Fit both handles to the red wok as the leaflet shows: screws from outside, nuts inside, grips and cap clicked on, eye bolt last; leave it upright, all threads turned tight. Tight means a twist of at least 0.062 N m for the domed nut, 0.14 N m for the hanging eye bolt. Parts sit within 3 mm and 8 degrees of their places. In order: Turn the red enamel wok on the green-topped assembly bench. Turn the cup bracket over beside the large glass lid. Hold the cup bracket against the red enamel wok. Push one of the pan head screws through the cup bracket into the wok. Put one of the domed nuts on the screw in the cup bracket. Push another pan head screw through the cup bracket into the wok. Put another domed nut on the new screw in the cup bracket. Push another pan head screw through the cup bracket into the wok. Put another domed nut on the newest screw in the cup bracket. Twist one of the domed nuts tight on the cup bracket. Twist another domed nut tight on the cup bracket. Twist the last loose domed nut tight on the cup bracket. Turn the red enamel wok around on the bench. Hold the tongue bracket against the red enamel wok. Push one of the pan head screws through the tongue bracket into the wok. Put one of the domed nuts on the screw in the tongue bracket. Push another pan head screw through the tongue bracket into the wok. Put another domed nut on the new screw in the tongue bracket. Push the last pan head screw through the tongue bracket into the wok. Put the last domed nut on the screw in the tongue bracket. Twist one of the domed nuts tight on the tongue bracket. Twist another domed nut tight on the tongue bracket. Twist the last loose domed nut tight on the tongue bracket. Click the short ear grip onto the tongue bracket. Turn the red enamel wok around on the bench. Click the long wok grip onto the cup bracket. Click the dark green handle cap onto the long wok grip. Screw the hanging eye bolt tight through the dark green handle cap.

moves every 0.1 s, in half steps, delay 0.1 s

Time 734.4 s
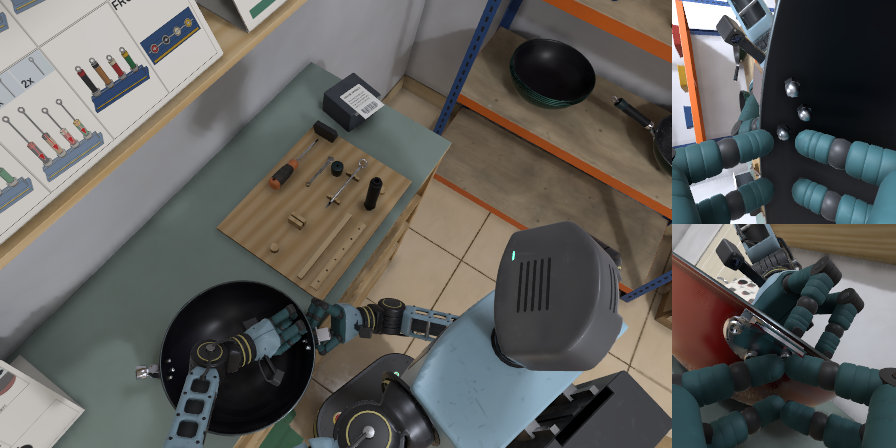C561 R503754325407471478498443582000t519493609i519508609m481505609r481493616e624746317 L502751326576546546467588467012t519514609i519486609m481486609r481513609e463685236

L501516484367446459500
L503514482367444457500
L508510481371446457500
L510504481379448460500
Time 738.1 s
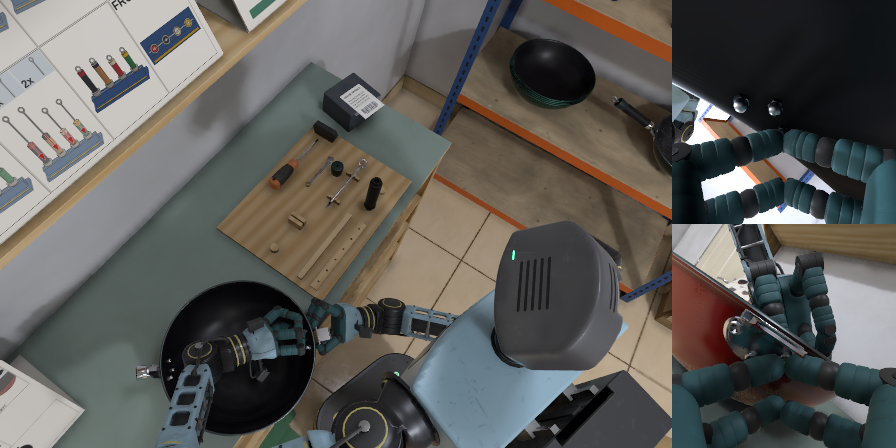C561 R503754325407471478498443582000t519493609i519508609m481505609r481493616e624746318 L504747325588520543455563563000t519506609i519493610m481495608r481506608e461689241

L506498496520512506500
L509494493557530517500
L511492487592548530500e491510533
L511492483613556537500e491508533
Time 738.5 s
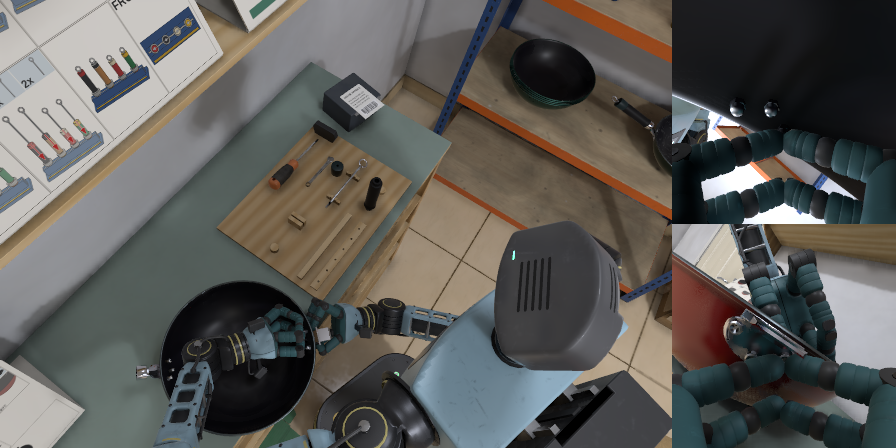C561 R503754324407471478498443582000t519493609i519508609m481505609r481493616e624746317 L505746324591518538458549576000t519506609i519493610m481495608r481505608e461690243

L512496481621556540500
L510500479623556538500
L508504477624558534500
L506508478624562528500
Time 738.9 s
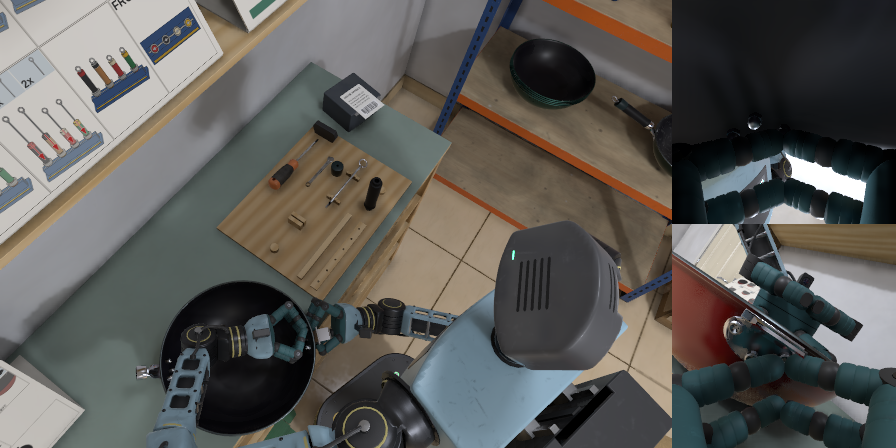C561 R503754325407471478498443582000t519493609i519508609m481505609r481493616e624746317 L506746321596519520483482597000t519506609i519493610m481495608r481505608e460691247

L503508482603554520500
L503506488567536511500
hold
hold
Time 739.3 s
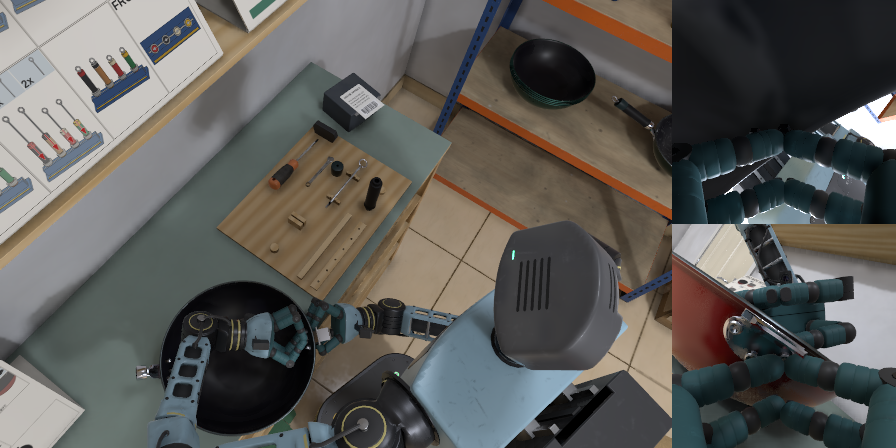C561 R503754324407471478498443582000t519493609i519508609m481505609r481493616e624746317 L506747318597524505512435575000t519506609i519493610m481495608r481505608e460693251

hold
hold
L502506496540522507500
L499510492581542517500e497498518
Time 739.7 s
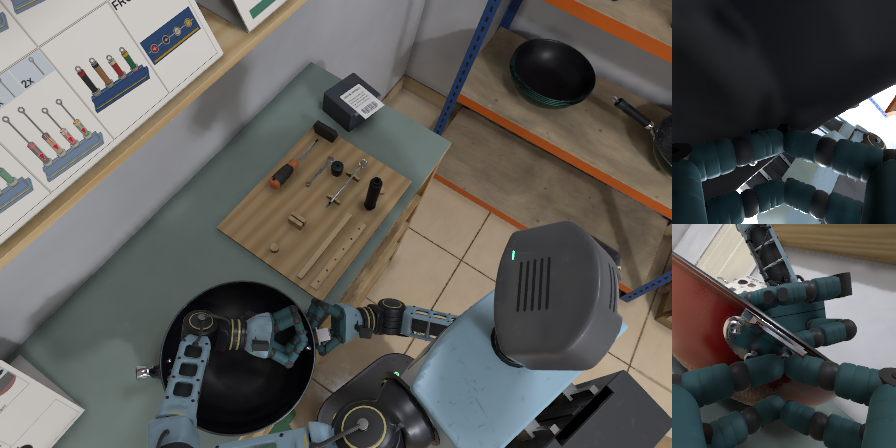C561 R503754324407471478498443582000t519493609i519508609m481505609r481493616e624746317 L506747318597524504513433573000t519506609i519493610m481495608r481505608e460693251

L497516490612554525500
L497518492622556528500
L496520496624554528500
L496520500624552528500
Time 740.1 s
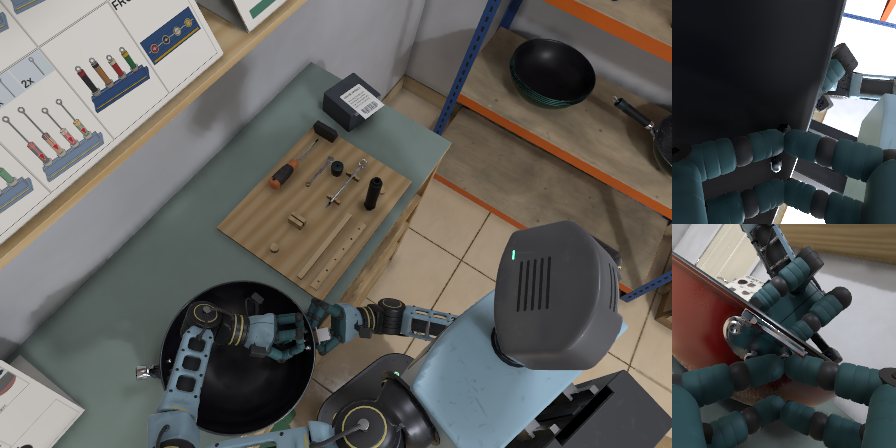C561 R503754325407471478498443582000t519493609i519508609m481505609r481493616e624746317 L505750317593537496538409517000t519506610i519493610m481495608r481505608e459693252

L496520504626548526500
L496518506623542522500
L498514506591530513500
hold
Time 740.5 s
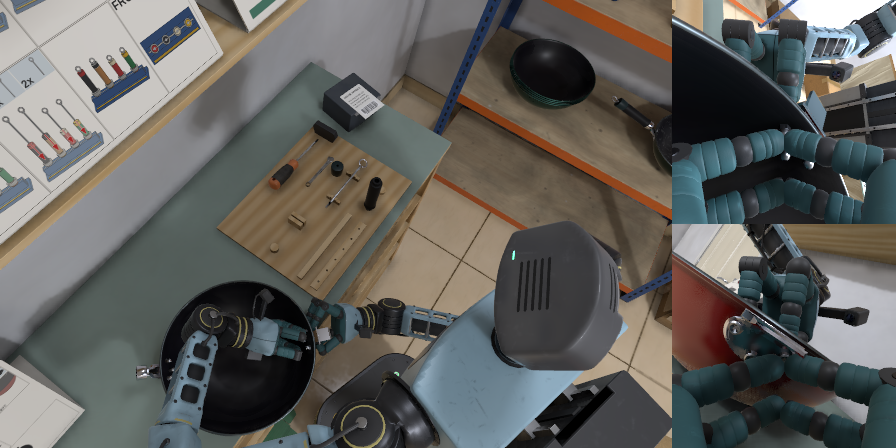C561 R503754325407471478498443582000t519493609i519508609m481505609r481493616e624746318 L504753317586550502545424454000t519507610i519493610m481495608r481505608e460692247

hold
hold
hold
hold
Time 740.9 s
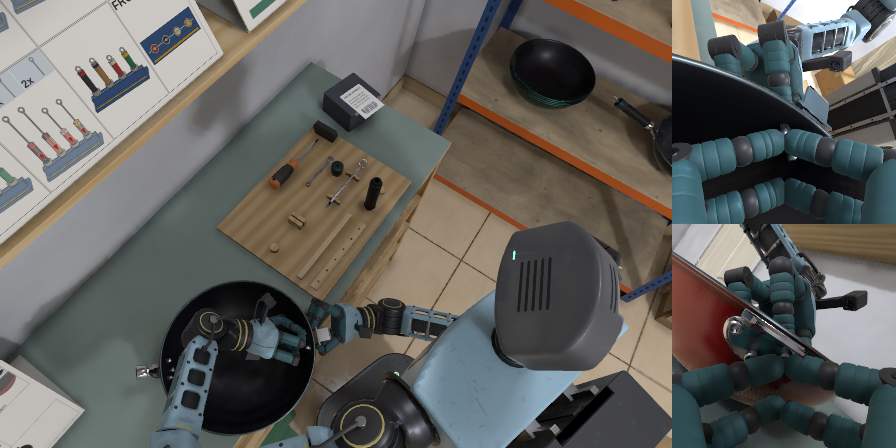C561 R503754324407471478498443582000t519493609i519508609m481505609r481493616e624746317 L504754318585552507543438435000t519507610i519493610m481495608r481505608e461692245

Lt500494496i500509493m500507495r500493495
Lt500500499i500500501m500501500r500501500
Lt500502500i500498500m500498500r500502500
Lt500505500i500495500m500496500r500504500
Lt500508500i500491500m500492500r500506500
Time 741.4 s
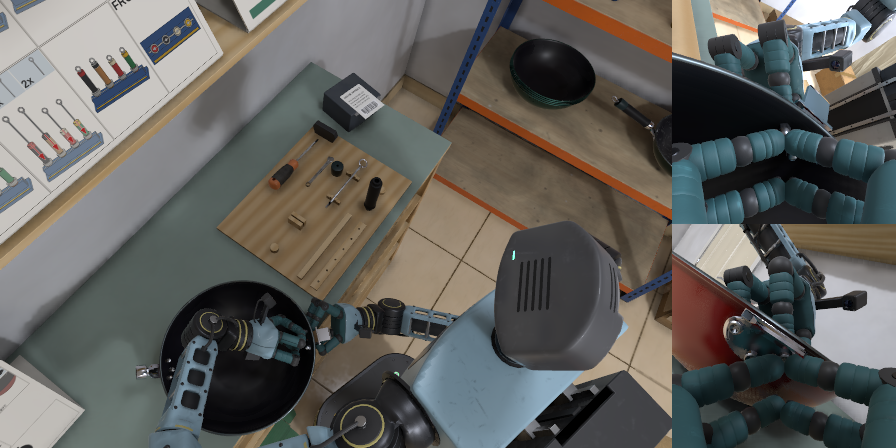C561 R503754325407471478498443582000t519493609i519508609m481505609r481493616e624746317 L504754318585552507543438435000t519507610i519493610m481494609r481507609e461692245

L504498500i500494500m500493500
Lt500503499
Lr500502500
hold
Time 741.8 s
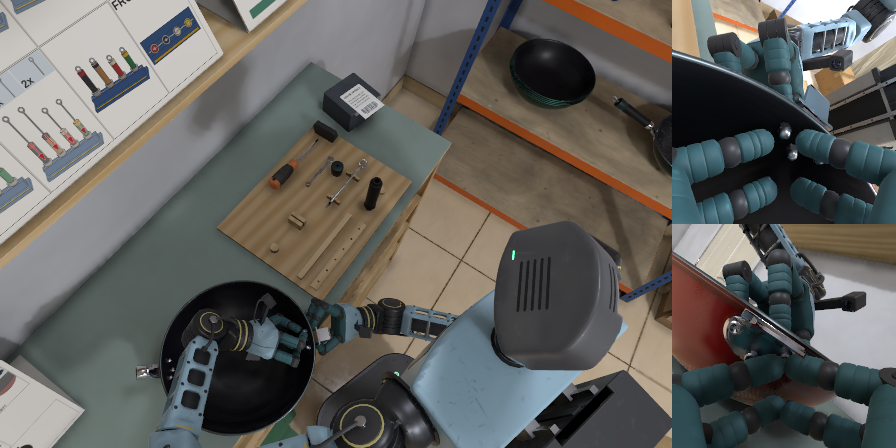C561 R503754325407471478498443582000t519493609i519508609m481505609r481493616e624746318 L504754318585552507543437435012t519515610i519486610m481488609r481512609e461692245

hold
L502494498478494498500
L502488494438482493500
L505482492401468486500e491498533
L507480493377456478500
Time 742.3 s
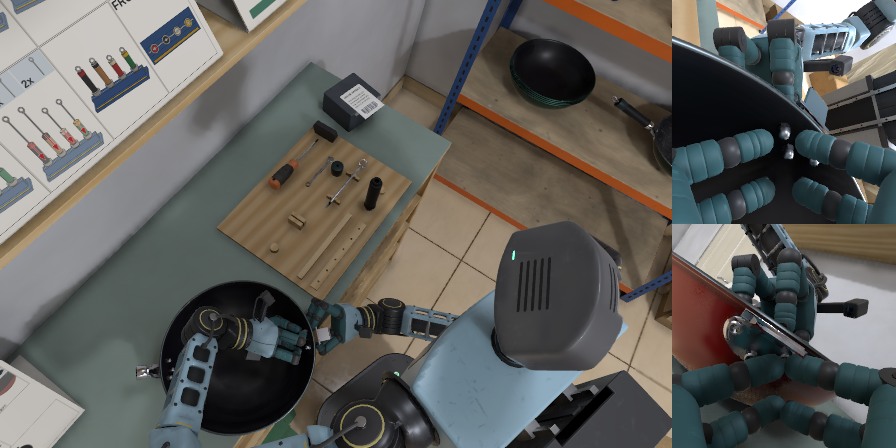C561 R503754325407471478498443582000t519493609i519508609m481505609r481493616e624746318 L504753317586551502545426449012t519514609i519486610m481486609r481514609e460692246

L508478495370450475500
L510478499368448471500
L510478503368446471500
L509480509370440469500
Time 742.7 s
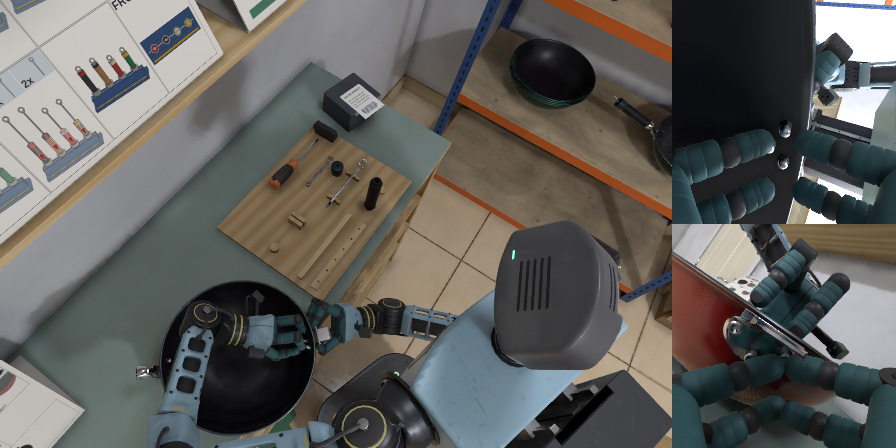C561 R503754325407471478498443582000t519493609i519508609m481505609r481493616e624746317 L505750316592538496539409513012t519514609i519486610m481486609r481514609e459693251

L509482513372434474500
L507484517372430476500
L505488518370432475500e502480470
L500490520368436469500
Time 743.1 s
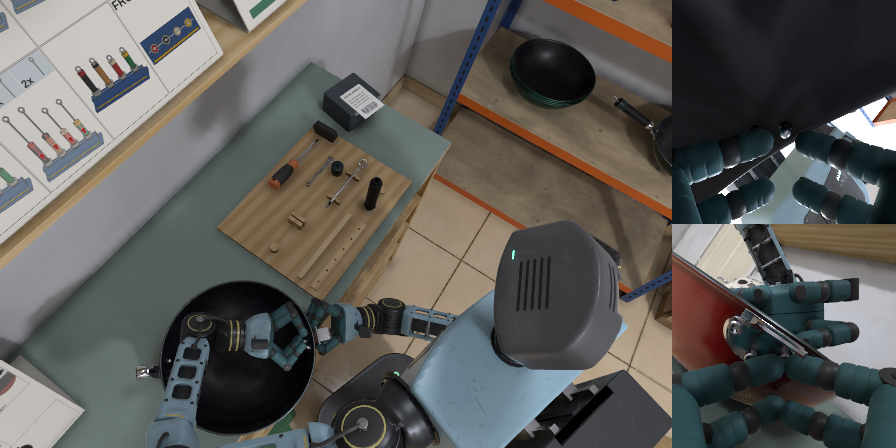C561 R503754325407471478498443582000t519493609i519508609m481505609r481493616e624746317 L506746319597523510504447585012t519514609i519486610m481486609r481514609e460693250

L498494520369440463500
L494500522369440457500
L494504520369438457500
L493508517369434459500
